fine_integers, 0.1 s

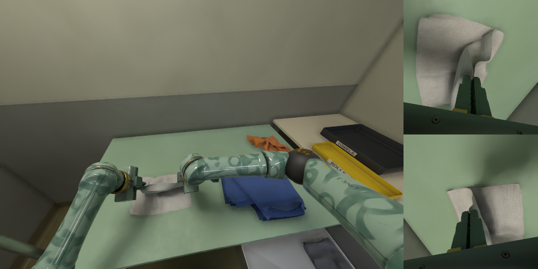R 479 5 901, 43 16 -89, -90 0 -43, 2. L 480 186 902, 42 -21 -88, 91 2 42, 3. Base. Head -8 38. Camera 145 -12 1406, 78 -11 -62, -14 -99 0
47909,547,90127,-19432,18728,-2776,187,47991,18568,90231,19195,18568,2140,335,0,0,0,-1404,6637

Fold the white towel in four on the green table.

46499,530,88488,-19330,18592,-3052,337,46472,18539,88597,19063,18369,2464,412,-17,-6,6,-1405,6641
